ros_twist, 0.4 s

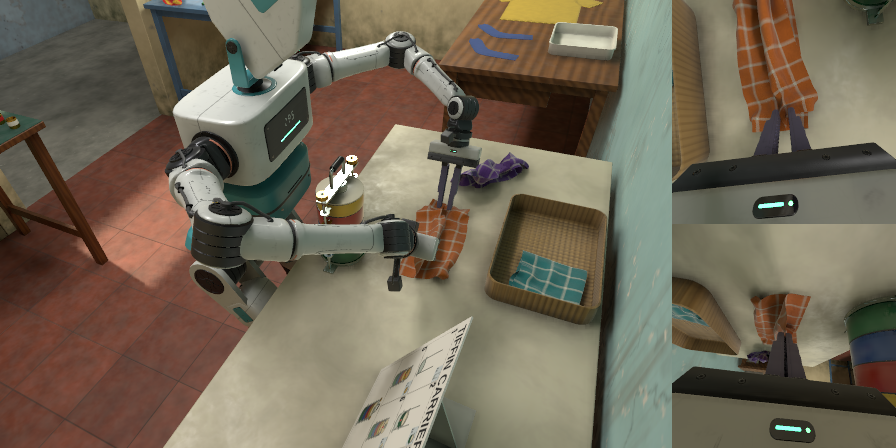R 487 -74 93, 2 70 -71, -100 3 0, 2. L 499 172 28, 0 -37 -93, -100 3 -1, 16. Base. Camera 661 -837 855, -33 67 -66, 92 39 -6

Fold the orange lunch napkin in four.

right_twist: {linear: {x: 0.000, y: 0.000, z: 0.000}, angular: {x: 0.00, y: 0.00, z: 0.00}}
right_gripper: {position: 0.000}
left_twist: {linear: {x: -0.015, y: 0.002, z: 0.045}, angular: {x: 0.20, y: 0.00, z: 0.00}}
left_gripper: {position: 0.019}
cmd_vel: {linear: {x: 0.000, y: 0.000}, angular: {z: 0.000}}
